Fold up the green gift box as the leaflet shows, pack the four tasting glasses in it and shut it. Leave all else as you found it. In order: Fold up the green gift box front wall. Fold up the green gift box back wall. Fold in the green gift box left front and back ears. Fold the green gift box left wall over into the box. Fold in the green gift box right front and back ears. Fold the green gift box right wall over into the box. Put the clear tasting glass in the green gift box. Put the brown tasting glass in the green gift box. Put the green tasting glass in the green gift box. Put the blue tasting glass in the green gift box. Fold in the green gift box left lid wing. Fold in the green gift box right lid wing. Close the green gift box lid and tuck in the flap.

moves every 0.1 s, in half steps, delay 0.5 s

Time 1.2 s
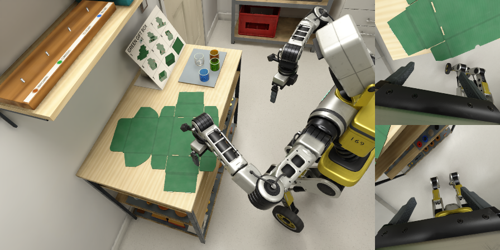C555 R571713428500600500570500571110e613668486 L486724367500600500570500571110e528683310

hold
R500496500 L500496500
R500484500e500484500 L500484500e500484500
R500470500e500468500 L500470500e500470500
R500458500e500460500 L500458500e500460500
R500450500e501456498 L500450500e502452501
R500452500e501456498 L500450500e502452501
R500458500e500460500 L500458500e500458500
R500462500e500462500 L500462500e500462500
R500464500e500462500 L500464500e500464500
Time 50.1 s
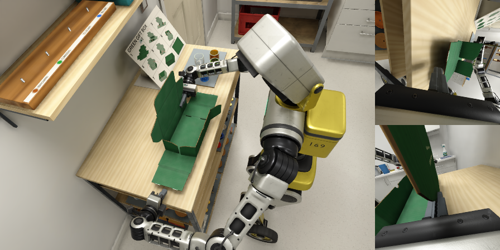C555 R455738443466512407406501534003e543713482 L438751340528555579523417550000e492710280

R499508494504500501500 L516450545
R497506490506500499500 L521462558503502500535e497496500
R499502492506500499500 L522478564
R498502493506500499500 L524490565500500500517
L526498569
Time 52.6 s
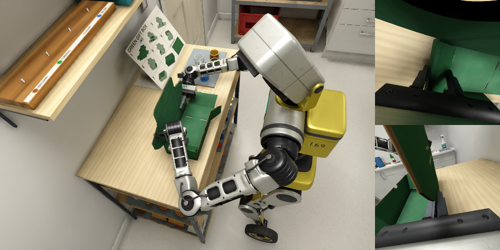C555 R455740441466521408406501534003e543712483 L454750389492599512534492594043e472705312

L490502483499500502490
L495502486497500500490
L496502492496500499490
L496504495494500501490
L498504496496500502491
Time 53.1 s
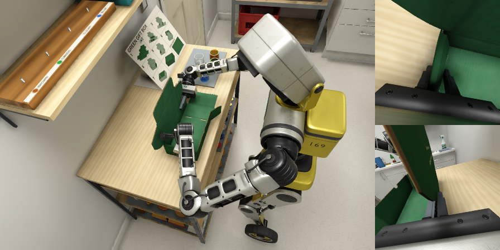C555 R455740441466521408406501535003e543712483 L453755387477597509533499594029e473706311

L500504497497500500491
L501504498497500500492
L502504501497500500495
L502504501498500499495
L502504501500500500497
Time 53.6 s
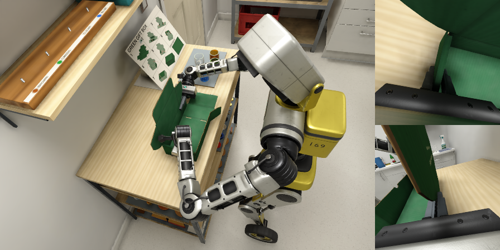C555 R454740441466521408406501535003e543712482 L452754385478597510534499594017e473706309

L502510501
L502518501
L502524501
L502532501498500499507
L502540501
L502536501501500498507
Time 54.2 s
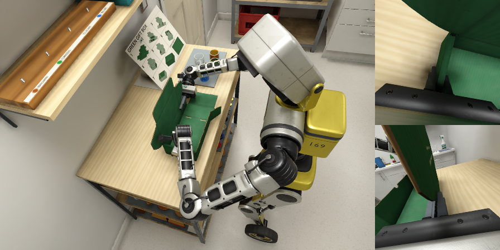C555 R455740441466521408406501535003e543712482 L452754385477597508534500594009e473706309

L503530500
hold
hold
hold
R498502499500500500517 L502526501500500500490
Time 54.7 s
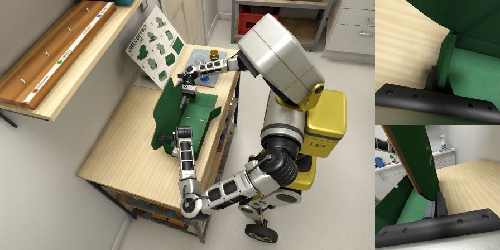C555 R455740441466521408406500535003e543712482 L452757385476597508534500594010e474707309

hold
hold
hold
R499502504500500500516 L503522500
R503502510 L500510500
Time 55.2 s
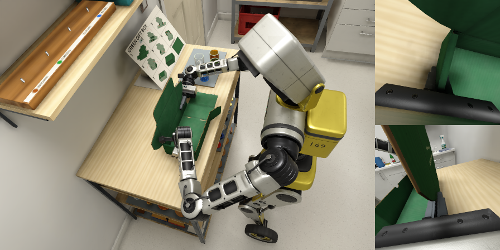C555 R455740441466521408406500535003e543712482 L452757385477597508534500594010e474707309

R506500515498500499509 L498500496
R507498518 L495498486
R502500504 L486498462
R489500474 L473500430
R479500444 L462500404500498500500
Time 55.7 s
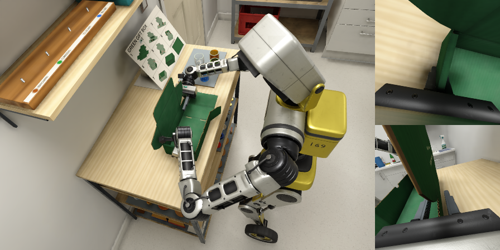C555 R455740441466521408406500535036e543712483 L452757385477597508534500594009e474707309

R471500426 L459500394e523466412
R471500428 L465500406
R480500453e481500486 L477500438
R499506472506504499500 L490500470
R524518478518516493500 L496500489
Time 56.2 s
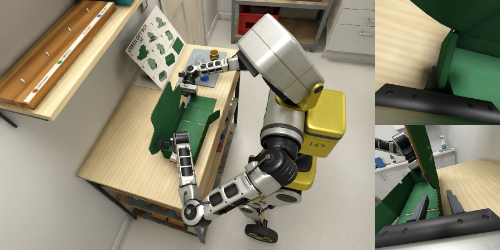C555 R455740441466520408406501535045e543712483 L449757376477597508534500594009e475705301

R546530479528526486500 L498500499
R550528477528528486500
R536518472521526488500
R522510467516526489500e504454531
R516506462513524490500e477434528
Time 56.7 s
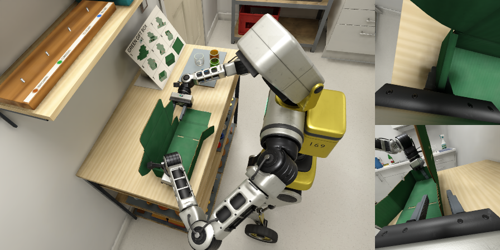C555 R450741426465522409407500536045e540714479 L441757356477597508533500594009e481699284

R515506454513512490500
R508510446515496486500
R493512442516488485500
R482508451514488488505
R518500506e500482507
